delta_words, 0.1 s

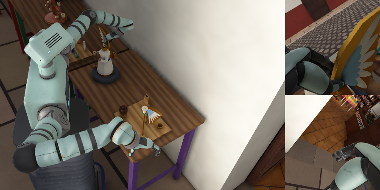R 65 943 587, 0 100 0, 99 0 15, 81, tips 13 -10 103, 18 89 104, 3 90 105. L -154 1207 1613, -20 95 26, 87 5 48, 9, tips 17 -30 104, 20 -52 107, 5 -50 105. Base. Camera 1433, 5 73 69, 100 -6 0

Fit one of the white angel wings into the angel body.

R right 0 L right 5 up 21 near 11 ccw 3 tipright 1 open 11t499508500i499493498m500492499 B500500500
